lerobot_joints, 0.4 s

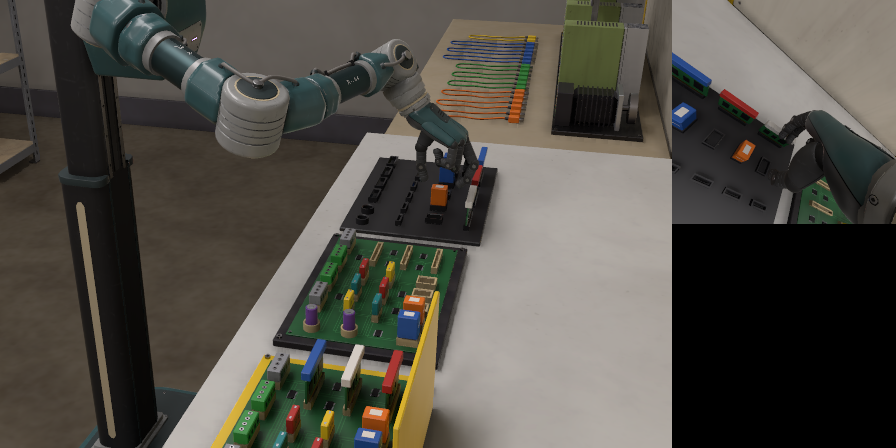R joints 70 27 -81 97 39 -79 70, 596 -4 93, -2 -2 -100, 100 0 -2, 49, tips 15 14 124, 24 79 125, 7 79 125, -10 40 66, -21 39 60. Torso joints 770. Base. Camera 792 -1431 697, -24 87 -44, 96 26 0
{"j1.pos": 70.0, "j2.pos": 27.3, "j3.pos": -80.6, "j4.pos": 96.8, "j5.pos": 38.7, "j6.pos": -79.5, "j7.pos": 69.7, "grip.pos": 51, "thumb_x.pos": 14.6, "thumb_y.pos": 14.4, "thumb_z.pos": 124.2, "index_x.pos": 23.5, "index_y.pos": 79.0, "index_z.pos": 125.2, "middle_x.pos": 6.8, "middle_y.pos": 78.5, "middle_z.pos": 125.0, "ring_x.pos": -9.7, "ring_y.pos": 40.0, "ring_z.pos": 66.0, "little_x.pos": -21.1, "little_y.pos": 38.8, "little_z.pos": 59.8, "t1.pos": 769.7, "forward.pos": 0.0, "left.pos": 0.0, "turn_left.pos": 0.0}

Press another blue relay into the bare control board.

{"j1.pos": 70.4, "j2.pos": 12.7, "j3.pos": -82.1, "j4.pos": 88.9, "j5.pos": 35.3, "j6.pos": -83.2, "j7.pos": 75.2, "grip.pos": 51, "thumb_x.pos": 14.7, "thumb_y.pos": 13.7, "thumb_z.pos": 124.1, "index_x.pos": 23.5, "index_y.pos": 79.0, "index_z.pos": 125.1, "middle_x.pos": 6.7, "middle_y.pos": 78.1, "middle_z.pos": 124.8, "ring_x.pos": -9.8, "ring_y.pos": 40.0, "ring_z.pos": 65.8, "little_x.pos": -20.8, "little_y.pos": 38.7, "little_z.pos": 59.8, "t1.pos": 770.1, "forward.pos": 0.0, "left.pos": 0.0, "turn_left.pos": 0.0}
